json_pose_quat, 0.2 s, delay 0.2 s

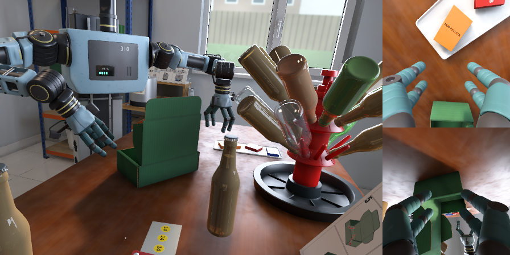R 392 -139 857, 12 63 -77, -96 27 7, 46, tips 19 -31 131, 19 31 131, -19 31 131, -19 -31 131. L 389 321 857, 0 -1 -100, 100 9 0, 67, tips 18 42 131, 19 -41 131, -19 -42 131, -19 42 131. Base. Camera 1085 -387 1136, -74 61 -29, 61 79 7
{"right": {"position": [0.392, -0.139, 0.857], "rotation": [0.248, -0.559, 0.757, 0.230], "gripper": 0.046, "thumb": [0.019, -0.031, 0.131], "index": [0.019, 0.031, 0.131], "middle": [-0.019, 0.031, 0.131], "ring": [-0.019, -0.031, 0.131]}, "left": {"position": [0.389, 0.321, 0.857], "rotation": [0.001, 0.674, 0.739, -0.003], "gripper": 0.067, "thumb": [0.018, 0.042, 0.131], "index": [0.019, -0.041, 0.131], "middle": [-0.019, -0.042, 0.131], "ring": [-0.019, 0.042, 0.131]}, "base": [0.000, 0.000, 0.000]}

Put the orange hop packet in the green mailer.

{"right": {"position": [0.389, -0.149, 0.861], "rotation": [0.270, -0.660, 0.645, 0.275], "gripper": 0.047, "thumb": [0.019, -0.032, 0.131], "index": [0.019, 0.032, 0.131], "middle": [-0.019, 0.032, 0.131], "ring": [-0.019, -0.032, 0.131]}, "left": {"position": [0.397, 0.391, 0.848], "rotation": [-0.002, 0.859, 0.513, 0.002], "index": [0.019, -0.042, 0.131]}}
